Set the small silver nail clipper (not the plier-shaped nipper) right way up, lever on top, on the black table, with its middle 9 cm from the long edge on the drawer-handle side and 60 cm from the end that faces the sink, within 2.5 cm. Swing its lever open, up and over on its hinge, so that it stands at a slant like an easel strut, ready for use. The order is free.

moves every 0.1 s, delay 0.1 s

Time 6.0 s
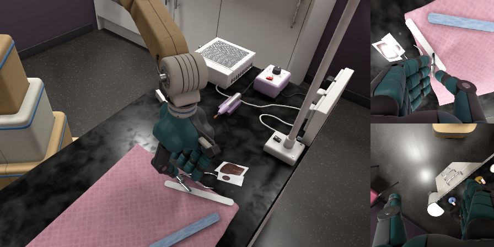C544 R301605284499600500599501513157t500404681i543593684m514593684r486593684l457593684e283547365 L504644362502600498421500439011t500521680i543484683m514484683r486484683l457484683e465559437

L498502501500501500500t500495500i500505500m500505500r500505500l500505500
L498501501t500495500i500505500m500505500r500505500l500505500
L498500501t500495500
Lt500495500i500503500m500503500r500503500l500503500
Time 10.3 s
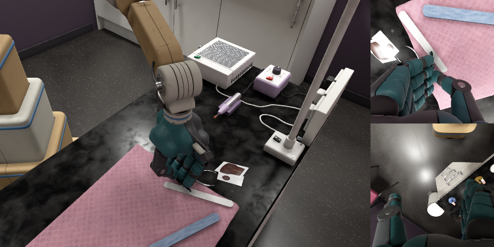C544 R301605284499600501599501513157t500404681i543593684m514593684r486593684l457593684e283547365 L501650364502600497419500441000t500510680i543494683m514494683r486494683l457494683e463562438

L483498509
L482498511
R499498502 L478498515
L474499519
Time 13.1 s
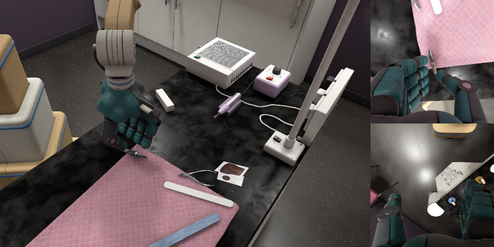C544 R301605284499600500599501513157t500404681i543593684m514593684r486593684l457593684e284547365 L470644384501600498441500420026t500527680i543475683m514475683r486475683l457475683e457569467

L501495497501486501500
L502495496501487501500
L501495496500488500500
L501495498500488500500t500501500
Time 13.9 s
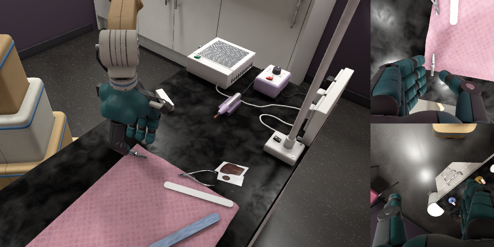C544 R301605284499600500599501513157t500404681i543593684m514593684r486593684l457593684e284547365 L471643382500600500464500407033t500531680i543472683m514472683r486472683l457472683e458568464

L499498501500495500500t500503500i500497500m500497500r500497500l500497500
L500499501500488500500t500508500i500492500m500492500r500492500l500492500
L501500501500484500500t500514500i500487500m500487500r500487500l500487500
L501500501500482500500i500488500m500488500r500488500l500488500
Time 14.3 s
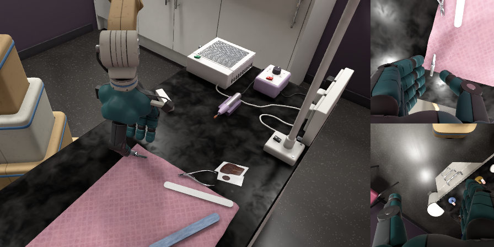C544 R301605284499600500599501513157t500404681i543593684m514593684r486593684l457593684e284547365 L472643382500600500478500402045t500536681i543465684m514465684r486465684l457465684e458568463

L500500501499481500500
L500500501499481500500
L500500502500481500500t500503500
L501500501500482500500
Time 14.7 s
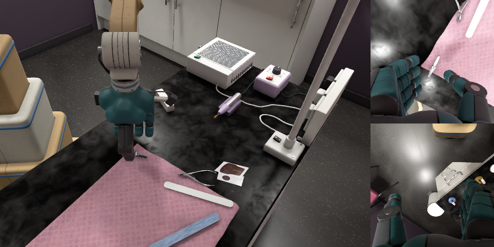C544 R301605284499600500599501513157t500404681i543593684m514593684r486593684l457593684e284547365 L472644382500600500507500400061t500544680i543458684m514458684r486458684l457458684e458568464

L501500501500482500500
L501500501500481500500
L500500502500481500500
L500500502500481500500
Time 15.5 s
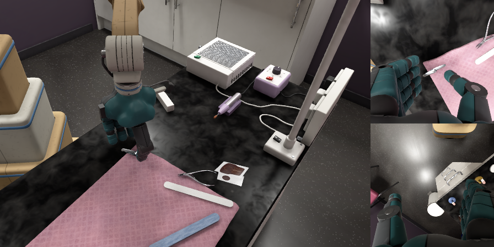C544 R301605284499600500599501513157t500404681i543593684m514593684r486593684l457593684e284547365 L474646382500600501560500420061t500545680i543458684m514458684r486458684l457458684e458569463

L500500501500481500500
L501500501499482500500
L501500501499484500500
L500499502500487500500
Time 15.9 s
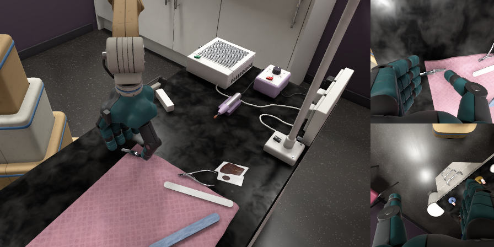C544 R301605284499600500599501513157t500404681i543593684m514593684r486593684l457593684e284547365 L474647382500600500579500439061t500545680i543458684m514458684r486458684l457458684e458569463

L500498502500492500500
hold
L499498501
hold
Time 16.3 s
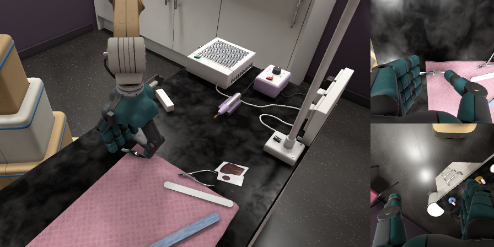C544 R301605284499600500599501513157t500404681i543593684m514593684r486593684l457593684e284547365 L474647382500600500583500445061t500545680i543458684m514458684r486458684l457458684e458569463

Lt500499500
L498501501500501499500t500497500i500501500m500501500r500501500l500501500
L498503501499502499500t500499500i500502500m500502500r500502500l500502500
L498504501t500497500
L499503501t500501500i500501500m500501500r500501500l500501500
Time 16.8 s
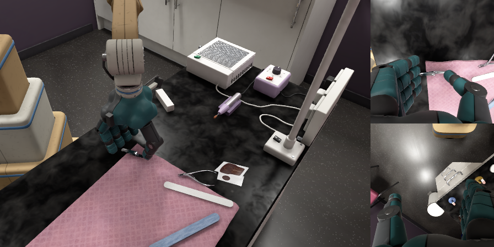C544 R301605284499600500599501513157t500404681i543593684m514593684r486593684l457593684e284547365 L474648382501600500582499443059t500544681i543459684m514459684r486459684l457459684e457569463

L499502501t500501500
L499502501500500499500t500501500
L499501501
L499501501499500499500
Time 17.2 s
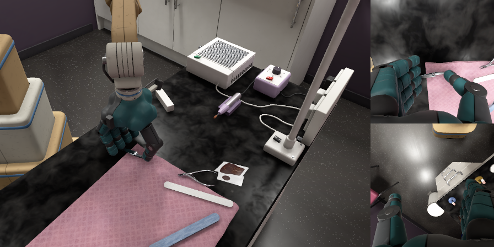C544 R301605284499600500599501513157t500404681i543593684m514593684r486593684l457593684e284547365 L474650382502600500582499443059t500544681i543459684m514459684r486459684l457459684e456570463

L499501501498500497500
L498501502497500496500
L498500501497500496500
L499499501497500497500
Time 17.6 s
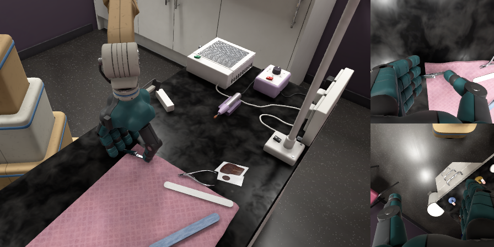C544 R301605284499600500599501513157t500404681i543593684m514593684r486593684l457593684e284547365 L474651382505600497582494443059t500544681i543459684m514459684r486459684l457459684e454571465

L499499501498500498500
hold
hold
hold
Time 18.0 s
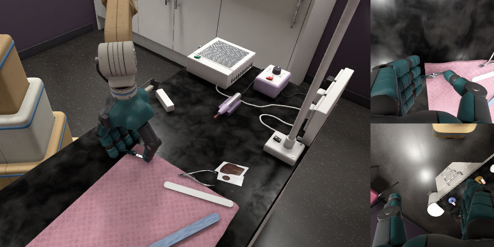C544 R301605284499600500599501513157t500404681i543593684m514593684r486593684l457593684e284547365 L474651382508600495582490443059t500544681i543459684m514459684r486459684l457459684e453572467

hold
L500498501500501499500t500499500
L501499500t500496500i500502500m500502500r500502500l500502500
L501499500499501499500t500492499i500503500m500503500r500503500l500503500
L501498500t500490498i500504499m500504499r500504499l500504499
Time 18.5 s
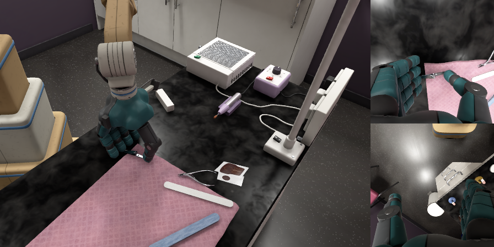C544 R301605284499600500599501513157t500404681i543593684m514593684r486593684l457593684e284547365 L474652382509599495581490443058t500544681i543459684m514459684r486459684l457459684e453572467

Lt500490498i500505499m500505499r500505499l500505499
Li500505499m500505499r500505499l500505499
Lt500497500i500503500m500503500r500503500l500503500
Lt500500501
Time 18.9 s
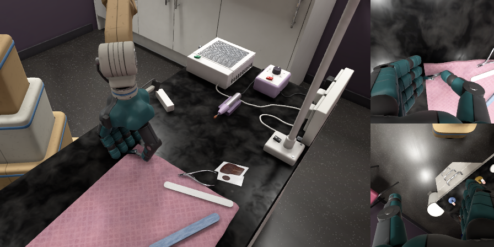C544 R301605284499600500599501513157t500404681i543593684m514593684r486593684l457593684e284547365 L475651382509599494581489442046t500536679i543463683m514463683r486463683l457463683e453572467

Lt500502500i500500501m500500501r500500501l500500501
Lt500500501i500501500m500501500r500501500l500501500
Lt500505500i500498500m500498500r500498500l500498500
Lt500505501i500498500m500498500l500498500
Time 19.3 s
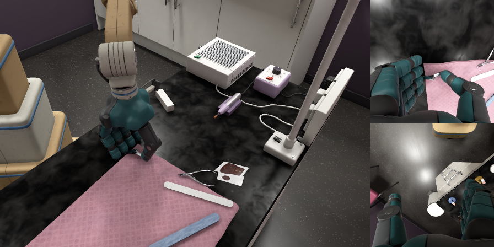C544 R301605284499600500599501513157t500404681i543593684m514593684r486593684l457593684e284547365 L475651382509599494581489442045t500536680i543464683m514464683r486464683l457464683e453572467

Lr500497500
hold
Lr500499500
L500498501500501499500
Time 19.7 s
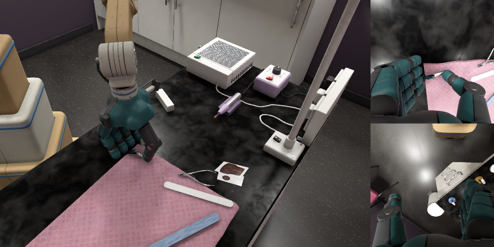C544 R301605284499600500599501513157t500404681i543593684m514593684r486593684l457593684e284547365 L475652382509599494581489442051t500540680i543463683m514463683r486463683l457463683e453572467

hold
hold
hold
L500497500499500499500t500499500
L500496500498501499500t500497499i500501500m500501500r500501500l500501500
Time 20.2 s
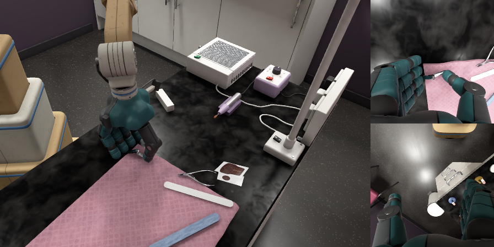C544 R301605284499600500599501513157t500404681i543593684m514593684r486593684l457593684e284547365 L475651382510599494580488442051t500540680i543463683m514463683r486463683l457463683e453572467

L501497500498501499500t500493499i500502500m500502500r500502500l500502500
L501498501499501498500t500490498i500504500m500504500r500504500l500504500
Lt500501500i500501500m500501500r500501500l500501500
hold
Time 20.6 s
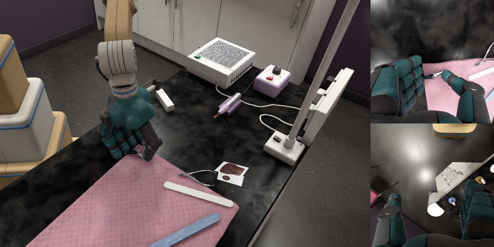C544 R301605284499600500599501513157t500404681i543593684m514593684r486593684l457593684e284547365 L476651382512599492579486441043t500534679i543465683m514465683r486465683l457465683e453572468

L499497500t500505501
hold
hold
hold
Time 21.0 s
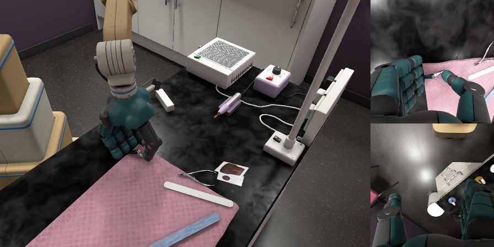C544 R301605284499600500599501513157t500404681i543593684m514593684r486593684l457593684e284547365 L476651382512599492579485441048t500538680i543465683m514465683r486465683l457465683e453572468

L497497501500499500500
L494495500500498501500
L489495497
L486496495501499502500
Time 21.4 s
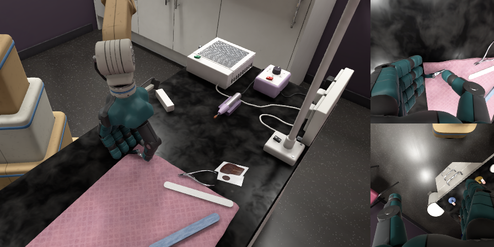C544 R301605284499600500599501513157t500404681i543593684m514593684r486593684l457593684e284547365 L474650381511599492580486442048t500538680i543465683m514465683r486465683l457465683e452572468

L484498496502499503500
L484499499503500504500
L484500502503500504500
L487500504503500503500
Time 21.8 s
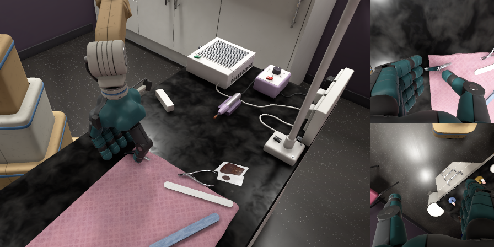C544 R301605284499600500599501513157t500404681i543593684m514593684r486593684l457593684e284547365 L467650380507600495581492442048t500539680i543465683m514465683r486465683l457465683e450574465

L492499503502500502500
hold
hold
hold
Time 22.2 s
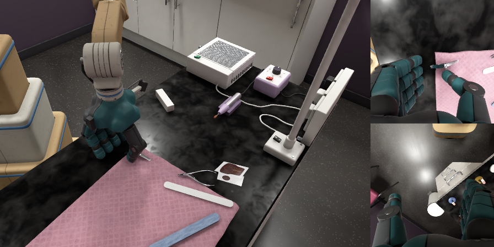C544 R301605284499600500599501513157t500404681i543593684m514593684r486593684l457593684e284547365 L465650380504600497581495442048t500539680i543465683m514465683r486465683l457465683e449575464

L499498501
hold
L500498503
L501499505
L502498506
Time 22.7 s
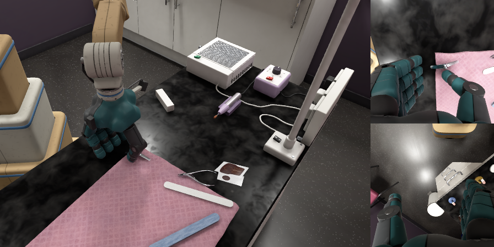C544 R301605284499600500599501513157t500404681i543593684m514593684r486593684l457593684e284547365 L465650381504600497581495442048t500539680i543465683m514465683r486465683l457465683e449575465

L502497506
L502496505
L501497505
L501497506
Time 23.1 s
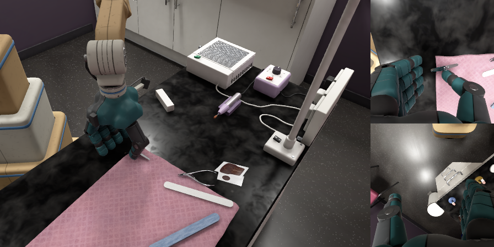C544 R301605284499600500599501513157t500404681i543593684m514593684r486593684l457593684e284547365 L466650383504600497581495442048t500539680i543465683m514465683r486465683l457465683e451574467

L501498506
L501498505
L501498504499500500500
L501495502499500499500
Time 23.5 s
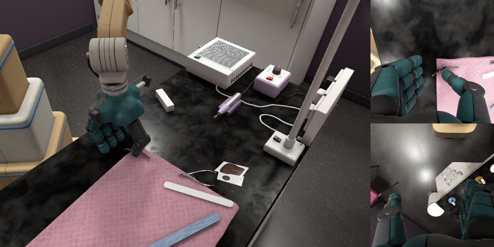C544 R301605284499600500599501513157t500404681i543593684m514593684r486593684l457593684e284547365 L467650385504600497581495442048t500539680i543465683m514465683r486465683l457465683e451573469

L500492501t500503500i500497500m500497500r500497500l500497500
L501491499499500499500t500509500i500491500m500491500r500491500l500491500
L504493499499499499500t500514500i500486500m500486500r500486500l500486500
L507495499t500517500i500484500m500484500r500484500l500484500
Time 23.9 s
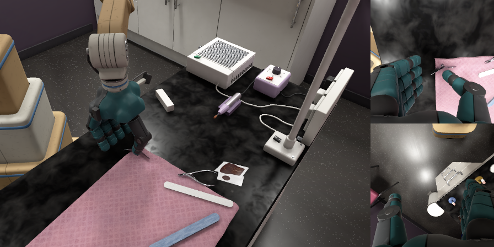C544 R301605284499600500599501513157t500404681i543593684m514593684r486593684l457593684e284547365 L468647385505600496581493442056t500542680i543460683m514460683r486460683l457460683e452572469

L509497499500498500500t500514500i500488500m500488500r500488500l500488500
L510498499500498500500
L510498499500498500500
L509498499500498500500
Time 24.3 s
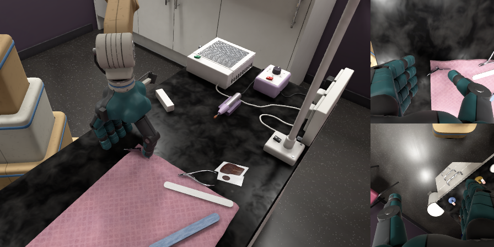C544 R301605284499600500599501513157t500404681i543593684m514593684r486593684l457593684e284547365 L473647384505600496583493445084t500556680i543446683m514446683r486446683l457446683e456570468

L509497499500498500500
L509497500500498500500
L508498500
L504498500500499500500
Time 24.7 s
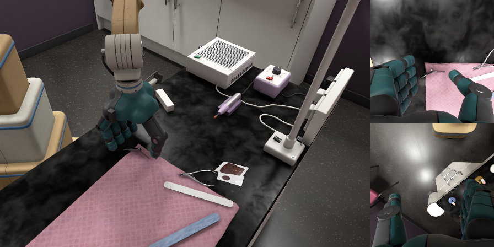C544 R301605284499600500599501513157t500404681i543593684m514593684r486593684l457593684e284547365 L477647383505600496585494447085t500557680i543446683m514446683r486446683l457446683e458568467

hold
L499498500500500500500
hold
L499498501
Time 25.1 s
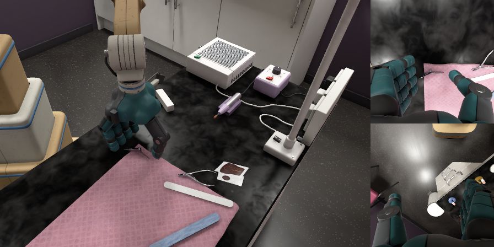C544 R301605284499600500599501513157t500404681i543593684m514593684r486593684l457593684e284547365 L477647383505600497585494447085t500557680i543446683m514446683r486446683l457446683e458568466

L498498501t500499500i500501500m500501500r500501500l500501500
L496500499500498500500t500496500i500502500m500502500r500502500l500502500
L494502497501496500500t500499500i500501500m500501500r500501500l500501500
L495505497
L496507499500498500500
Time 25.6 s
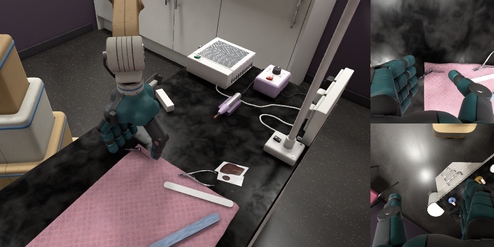C544 R301605284499600500599501513157t500404681i543593684m514593684r486593684l457593684e284547365 L476648382505600497586495450083t500556680i543447683m514447683r486447683l457447683e457569465

L498506501
L499503501499500499500t500498500i500503500m500503500r500503500l500503500
L499501501t500497500i500501500m500501500r500501500l500501500
Lt500498500i500502500m500502500r500502500l500502500
